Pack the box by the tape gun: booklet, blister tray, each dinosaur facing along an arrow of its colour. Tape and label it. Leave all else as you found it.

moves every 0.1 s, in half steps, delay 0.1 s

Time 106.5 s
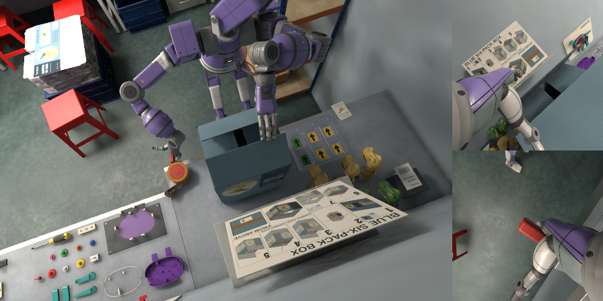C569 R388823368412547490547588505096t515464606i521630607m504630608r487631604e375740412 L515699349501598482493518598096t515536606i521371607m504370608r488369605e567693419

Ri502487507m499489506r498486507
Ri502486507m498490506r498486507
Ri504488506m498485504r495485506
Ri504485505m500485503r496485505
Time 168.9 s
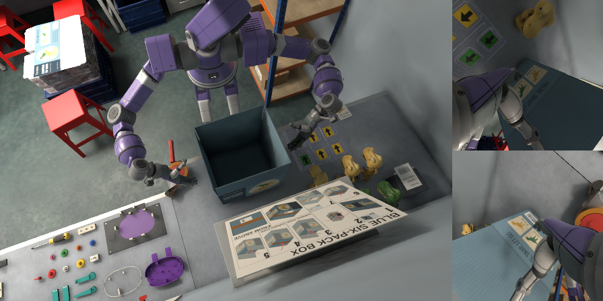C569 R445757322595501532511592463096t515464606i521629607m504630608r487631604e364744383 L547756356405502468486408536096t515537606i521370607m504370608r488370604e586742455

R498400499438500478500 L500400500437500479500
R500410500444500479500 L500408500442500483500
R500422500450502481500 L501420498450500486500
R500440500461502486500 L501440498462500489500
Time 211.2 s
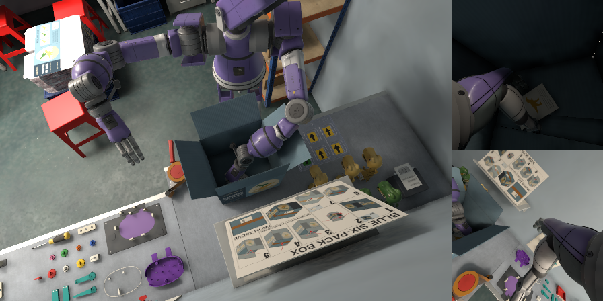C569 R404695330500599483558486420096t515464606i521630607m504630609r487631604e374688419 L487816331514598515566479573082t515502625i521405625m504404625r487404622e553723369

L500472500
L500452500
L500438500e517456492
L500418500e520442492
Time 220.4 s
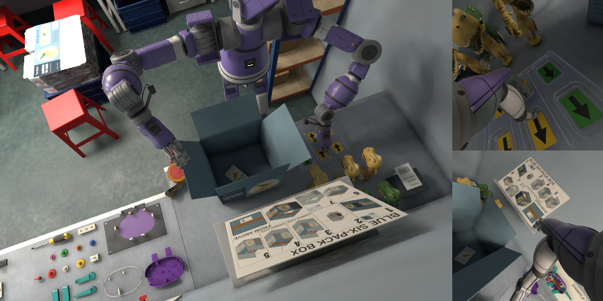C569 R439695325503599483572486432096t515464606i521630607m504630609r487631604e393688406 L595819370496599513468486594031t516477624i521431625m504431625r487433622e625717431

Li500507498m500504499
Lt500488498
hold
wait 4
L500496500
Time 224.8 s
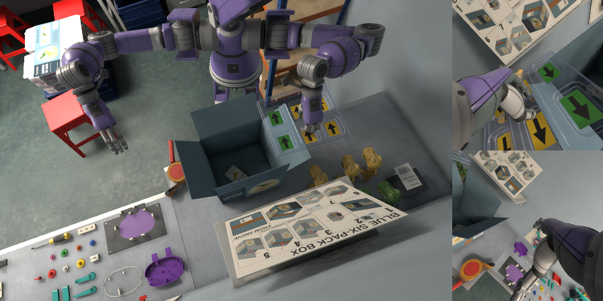C569 R385695344498599483550486414096t515464606i521630607m504630609r487631604e364688434 L548714351497599514478486597030t514477624i520432625m504432625r488433621e605682411

B507467431
B506469435
B505473442
B504477452
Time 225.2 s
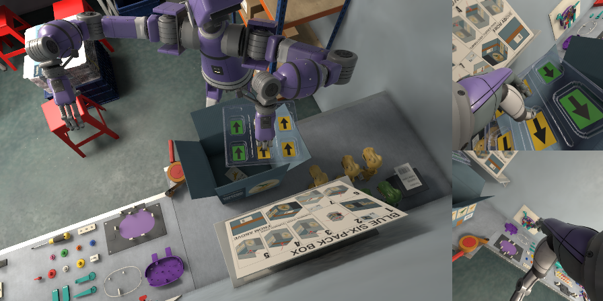C569 R348696367495599484530486406096t515464606i521630607m504630609r487631604e348688461 L509714340500599514499486599030t514477624i520431625m504432625r488432622e577682385

B504482462
B503488473
B501494487
hold
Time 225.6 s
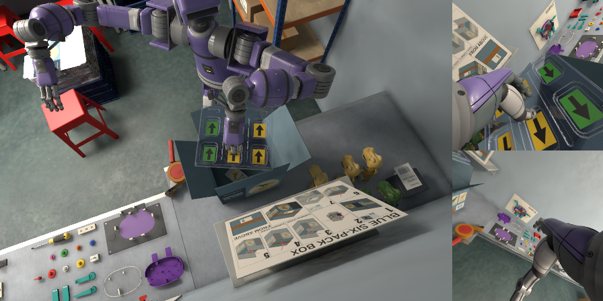C569 R330696385493599484518486403096t515464606i521630607m504630609r487631604e342688477 L487714337502599514511486598030t514477624i520431625m504432625r488432622e560682374

hold
hold
Lt501488497r500502499
hold
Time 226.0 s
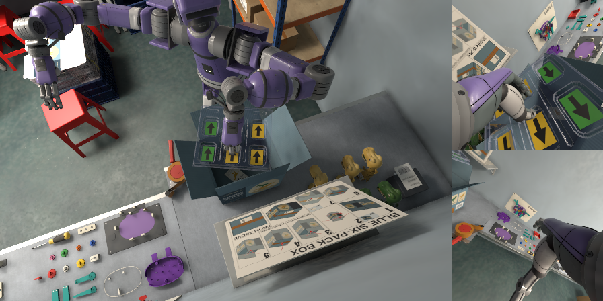C569 R331695385493599485518486403096t515464606i521630607m504630609r487631604e341688478 L487714337502599514512486598030t514477624i520431625m504432625r488432622e560682374

hold
hold
hold
hold
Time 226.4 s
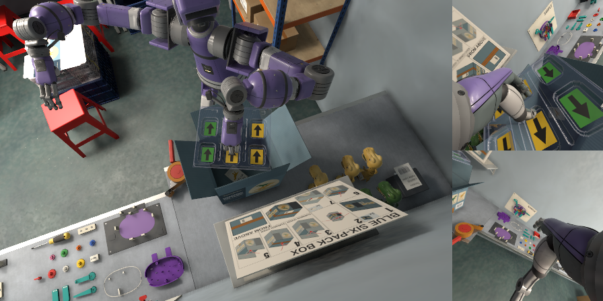C569 R330695385493599485518486403096t515464606i521630607m504630609r487631604e341688478 L487714337502599514512486598030t515476624i520431625m504432625r488433621e560682374

L500498500500498500500
L504494498497492498500
L508488496496482495500
L509484489500472493500
L512486482507464490500
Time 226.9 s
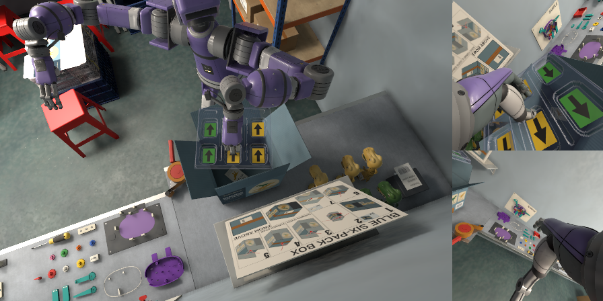C569 R330695385493599485518486403096t515464606i521630607m504630609r487631604e341688478 L488713337502599512505488599030t515476624i520431625m504432625r488432621e559681373

L512498479514464493500
L513512480517468499500
L519522486509474504500
L523524494496480507500
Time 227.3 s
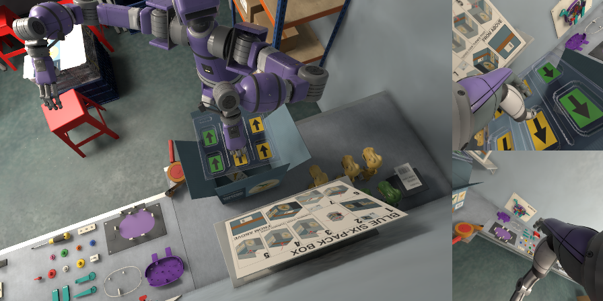C569 R330696385493599485518486403096t515464606i521630607m504630609r487631604e341688478 L490712333502598522479479595030t515476624i520431625m504432625r488433621e554678370

L524520504487486506500
L519514508483492503500
L508506506489498502500
L502502501
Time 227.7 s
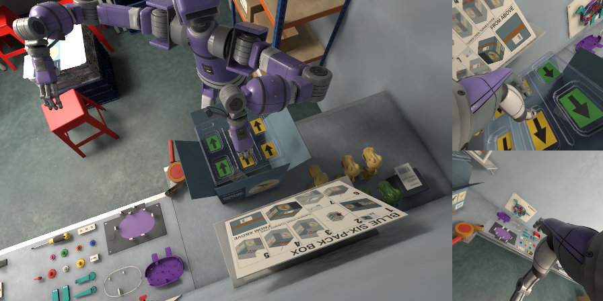C569 R330695385493599485518486403096t515464606i521630607m504630609r487631604e341688478 L495716333496599515469485594030t515476624i520431625m504432625r488433621e559683373

L500500500500500500500
hold
L500502500
L500516500i501506499r500501500
L500532500500502500500
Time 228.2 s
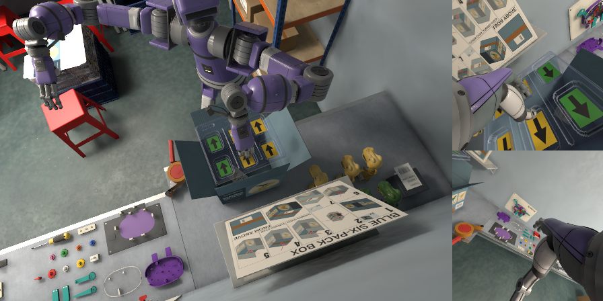C569 R330695385493599485518486403096t515464606i521630607m504630609r487631604e341688478 L495717333496599513469486594030t515476624i520431625m504432625r488433621e559683373

L501556498500504500500
L501576498500504500500e511524505
L500586500500504500500e511524505
L500590500e509526504
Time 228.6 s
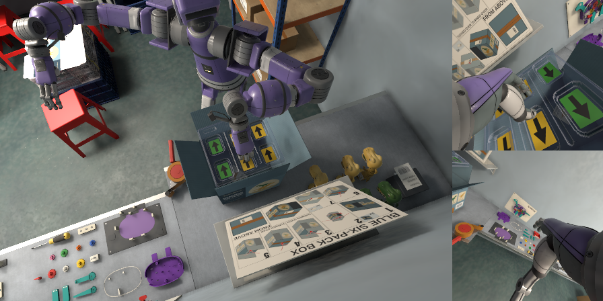C569 R330696385493599485518486403096t515464606i521630607m504630609r487631604e341688478 L495729333496599513471486595030t515476624i522431626m504431625r488432622e561687374

L500596500e503524499
L500596500
L500598500
L500596500
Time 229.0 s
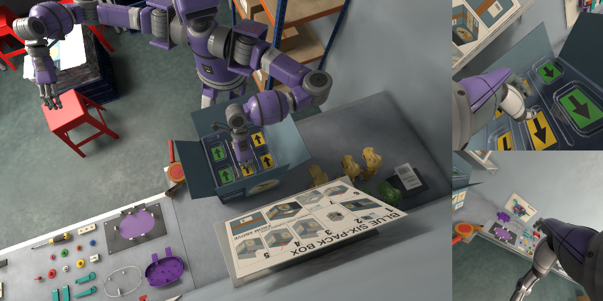C569 R330695385493599485518486403096t515464606i521630607m504630609r487631604e341688478 L495749333496599514472486595030t515476624i522431626m504431625r488432622e562693374

L500592500
L500594500
L502598501e483516482
L502594501e476520479
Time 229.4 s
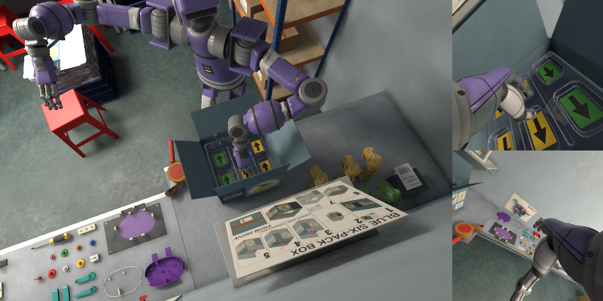C569 R330695385493599485518486403096t515464606i521630607m504630609r487631604e341688478 L495771333496599514472486595030t515476624i522431626m504431625r488432622e560698371

L500592500e481534482
L500596500500500500500e476542482
L500596500e473538479
L500592500
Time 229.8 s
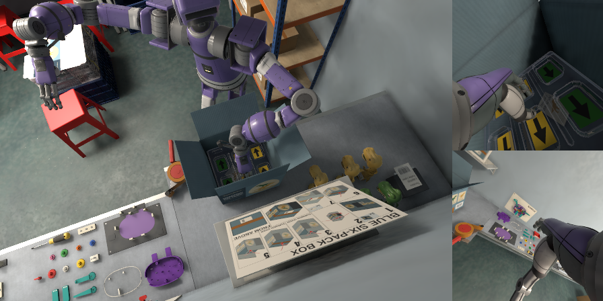C569 R330696385493599485518486403096t515464606i521630607m504630609r487631604e341688478 L495792333497599514472486595030t515476624i522431626m504431625r488432622e555705367

L502582501
L500562500
L500542500
L500530500
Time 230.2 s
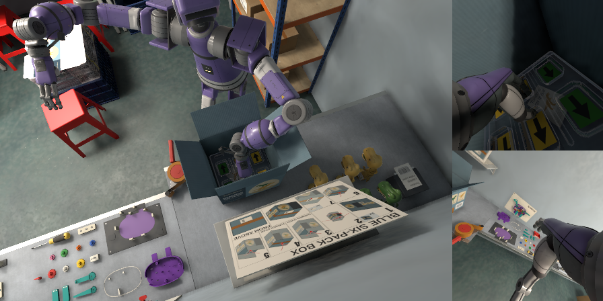C569 R330695385493599485518486403096t515464606i521630607m504630609r487631604e341688478 L495810333497599514472486595030t515476624i522431626m504431625r488432622e549712363

L500522500
L500516500
L500510500
L500504500
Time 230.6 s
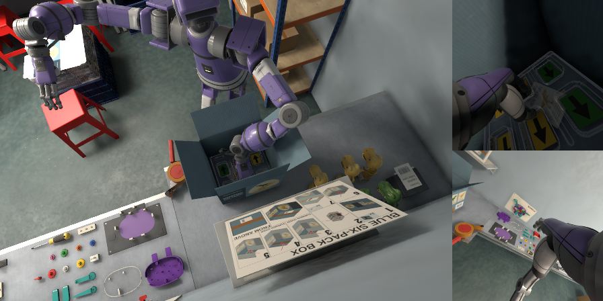C569 R330695385493599485518486403096t515464606i521630607m504630609r487631604e341688478 L495815333496599514472486595030t515476624i522431626m504431625r488432622e547715362

hold
hold
Lt500494499i500503499m500502499r500501500
Lt500501500i500501500m500501500r500501500
Li500499500m500499500r500499500
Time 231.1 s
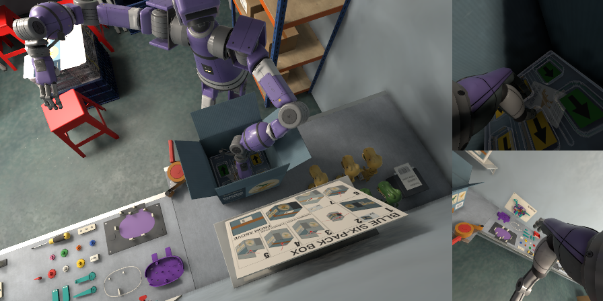C569 R330695385493599485518486403096t515464606i521630607m504630609r487631604e341688478 L495816333496599513472486595031t515477624i522431626m504431625r487432622e546716362

Lt500501500i500498500m500498500r500498500
Lt500501500i500497500m500497500r500497500
Lt500502500i500497500m500497500r500496500
Lt500504500i500495500m500495500r500494500
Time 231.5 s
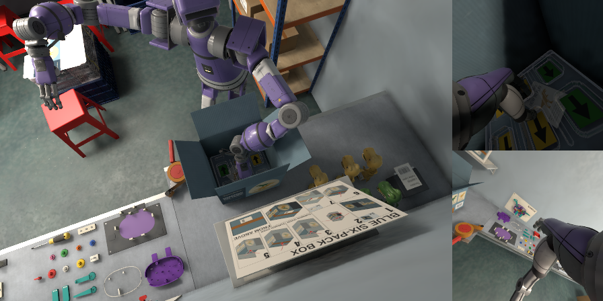C569 R330695385493599485518486403096t515464606i521630607m504630609r487631604e341688478 L495816333496599513472486595035t515479624i522428626m504429625r487430622e546716362

Lt500503500
Li499498500
hold
hold
hold
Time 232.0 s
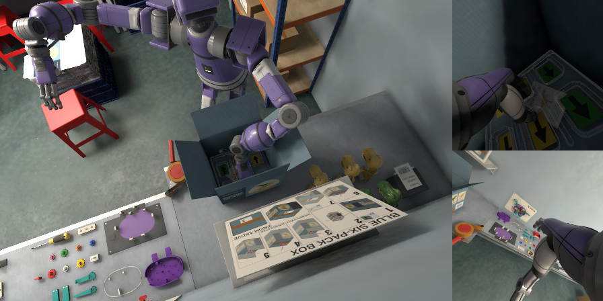C569 R330695385493599485518486403096t515464606i521630607m504630609r487631604e341688478 L495816333496599513472486595042t515482624i521425626m504424625r487424622e546716362

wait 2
L500496500
L500490500
L500476500
L500460500
L500440500
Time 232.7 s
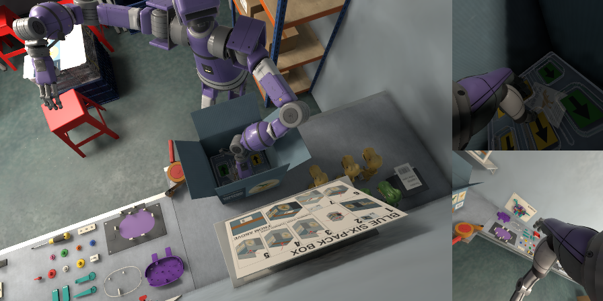C569 R330695385493599485518486403096t515464606i521630607m504630609r487631604e341688478 L495813333497599513472486595042t515482624i521425626m504424625r487424622e548715363

L500420500
L500404500
L500392500e533458522
L498384499e530456523
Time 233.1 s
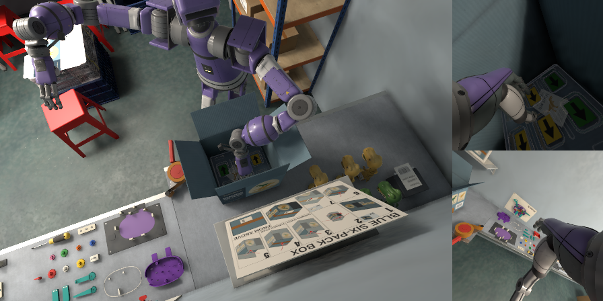C569 R330695385493599485518486403096t515464606i521630607m504630609r487631604e341688478 L495796333496599513472486595043t515482624i521425626m504424625r487424622e554708367

L500384500e528462523
L500378500
L500384500
L498380499
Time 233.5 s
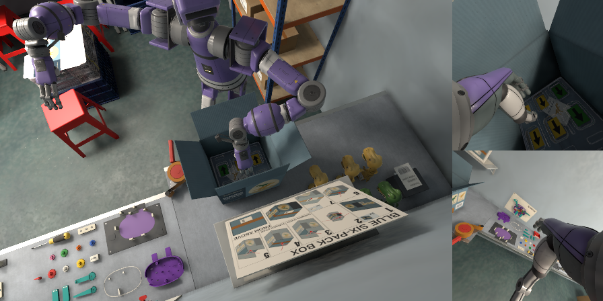C569 R330696385493599485518486403096t515464606i521630607m504630609r487631604e341688478 L495770333496599513472486595043t515482624i521425626m504424625r487424622e561700372

L498380499
L500380500
L500378500e497466501
L495382497501504498500e487458494
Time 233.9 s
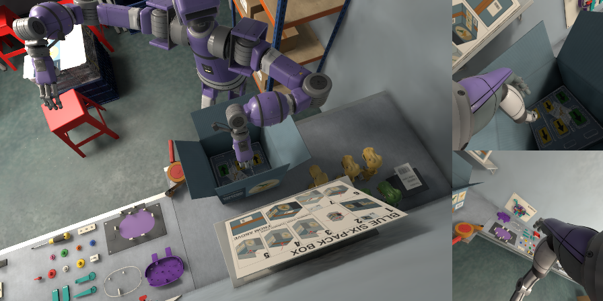C569 R330695385493599485518486403096t515464606i521630607m504630609r487631604e341688478 L495744333496599513472486595043t515482624i521425626m504424625r487424622e562694374

L489392491499510497500e481458489
L477402480499522497500
L461416469498536496500
L452432461497546498500
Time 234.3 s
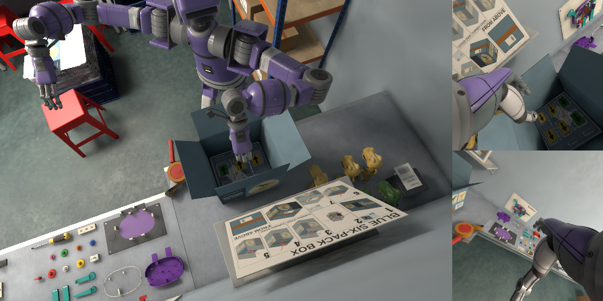C569 R330695385493599485518486403096t515464606i521630607m504630609r487631604e341687478 L493720331499599513480487597043t515482624i521425626m504424625r487424622e559686372

L448446458495550497500
L452458463495546497500
L467472473497534498500
L481486485498520499500
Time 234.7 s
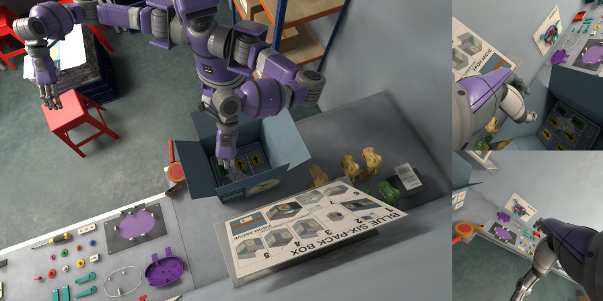C569 R330695385493599485518486403096t515464606i521630607m504630609r487631604e341688478 L482707322506599510515489598043t515482624i521425626m504424625r487424622e551680367

hold
hold
L501500498
hold
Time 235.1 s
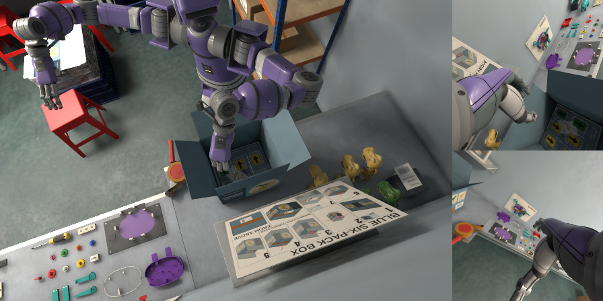C569 R330695385493599485518486403096t515464606i521630607m504630609r487631604e341688478 L480705320507599509524490597043t515482624i521425626m504424625r487424622e549679366

hold
B500502503
B499506511
B497512522
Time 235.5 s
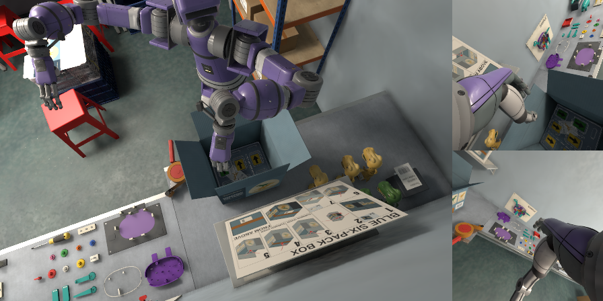C569 R330696385493599485518486403096t515464606i521630607m504630609r487631604e342688477 L480705320507599509523490597043t515482624i521425626m504424625r487424622e550679366

B495518533
L507500500 B494523543
B492528552
B491532558
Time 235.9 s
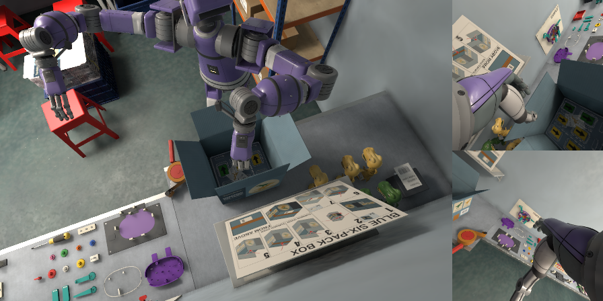C569 R344696372495599484527486405096t515464606i521630607m504630609r487631604e347688465 L500705321506599509514490599043t515482624i521425626m504424625r487424622e565679373

B491533561
B491534563
B491533562
B491532561
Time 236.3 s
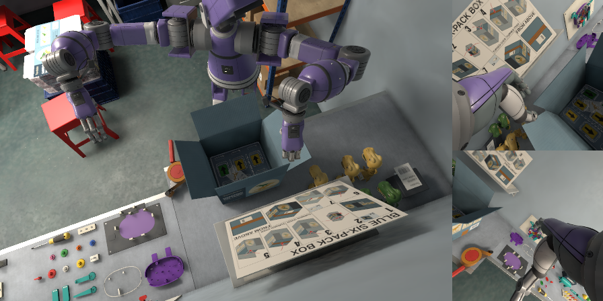C569 R377695349497599483544486411096t515464606i521630607m504630609r487631604e362687441 L539705328504599510496490599043t515482624i521425626m504424625r487424622e592679391

B492529555
B493526548
B494521539
B496515528
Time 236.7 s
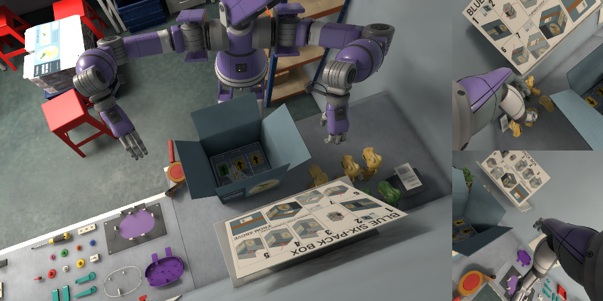C569 R409695334500599483559486420096t515464606i521630607m504630609r487631604e379687422 L573705341502599511479490597043t515482624i521425626m504424625r487424622e615679412

B498510518
hold
hold
hold
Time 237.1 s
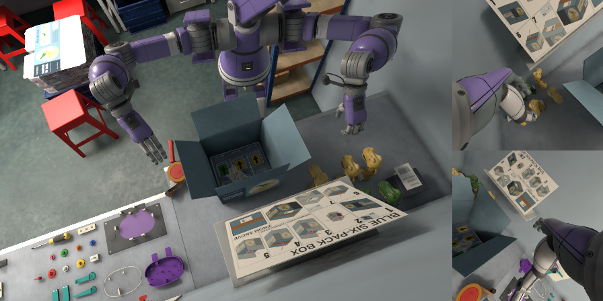C569 R421695330501599483564486424096t515464606i521630607m504630609r487631604e385687416 L584705347501599511473490596043t515482624i521425626m504424625r487424622e621679421

hold
hold
hold
hold
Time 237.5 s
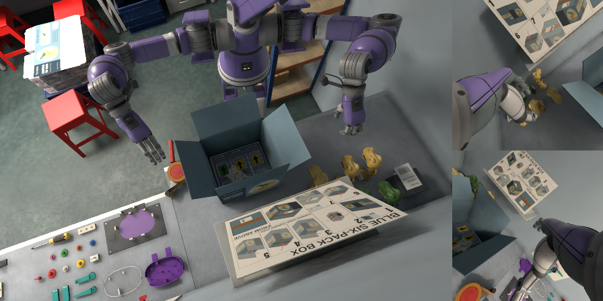C569 R420695330501599483563486424096t515464606i521630607m504630609r487631604e385688416 L583705347502599511473490596043t515482624i521425626m504424625r487424622e621679420

hold
L497516501494506498500t500503500i500497500m500497500r500497500
L496536502488514499500t500508500i500492500m500492500r500491500
L496562502482526498500t500513500i500486500m500487500r500486500
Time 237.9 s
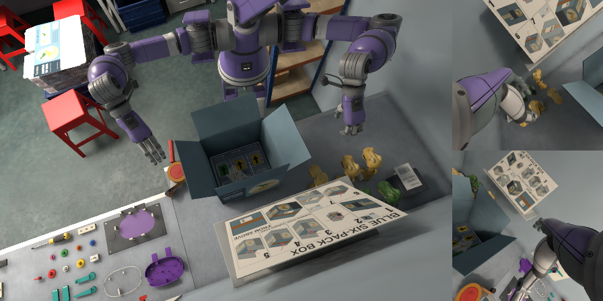C569 R420695330501599483563486424096t515464606i521630607m504630609r487631604e385688416 L583706346502600509475492596044t515482624i521424626m504424625r487424622e622680421

L496584499477538494500t500515500i500485500m500486500r500485500
L498598492479548491500
L501604484486556488500
L507606476496560485500
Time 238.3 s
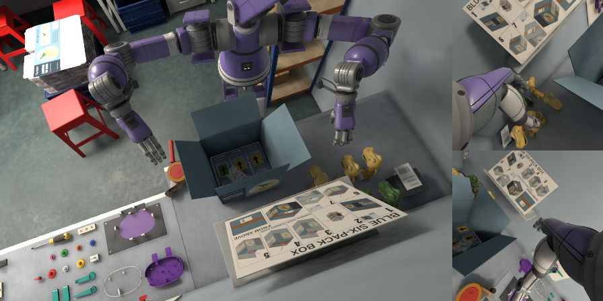C569 R421695330501599483563486424096t515464606i521630607m504630609r487631604e385688416 L582723345507600494501506600075t515498624i521408626m504409626r487407622e627691430

L512604467502562482500e500520493
L514600464506562480500e494512477
L513598463506564480500e488514461
L504586455507564483500e480512443
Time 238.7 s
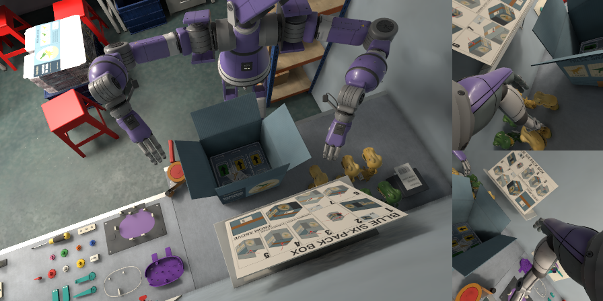C569 R421696330501599483563486424096t515464606i521630607m504630609r487631604e385688416 L585746339516598489547503588078t515500624i521407626m504407625r487406622e627696429

L495572446509560487500
L482546437510554492500
L473526436509548497500
L472512445507536500500
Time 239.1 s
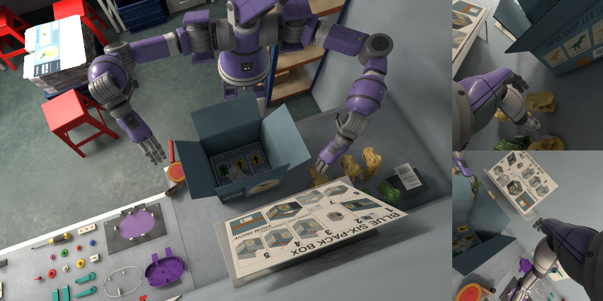C569 R421695330501599483563486424096t515464606i521630607m504630609r487631604e385688416 L584761327520597488580491559078t515500624i521407626m504407625r487406622e621699413

L480502462506522502500
L489500481
hold
hold
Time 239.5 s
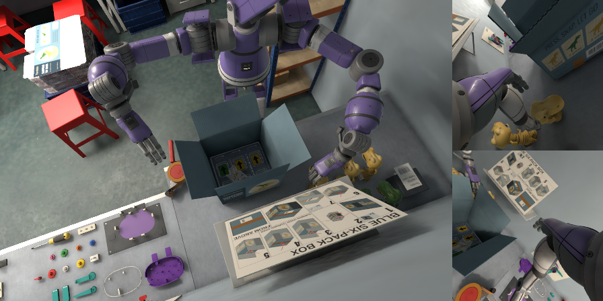C569 R420695330501599483563486424096t515464606i521630607m504630609r487631604e385688416 L579763319516598489590490542078t515500624i521407626m504407625r487406622e612702402

hold
L501510498500502500500
L501524498
L504540498500502500500
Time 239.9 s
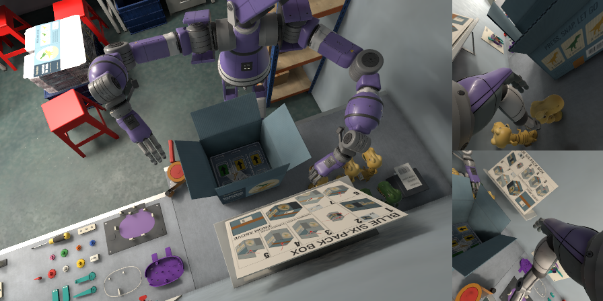C569 R421695330501599483563486424096t515464606i521630607m504630609r487631604e385688416 L579764319517598489590490542078t515500624i521407626m504407625r487406622e612702401

L508546496
L506546494
L506542494e492514494
L505538496
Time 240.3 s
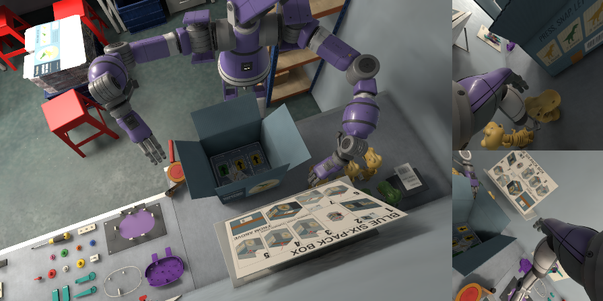C569 R421695330501599483563486424096t515464606i521630607m504630609r487631604e385688416 L580773318516598489591490541078t515500624i521407626m504407625r487406622e611707400

L505530496
L504520498
hold
hold
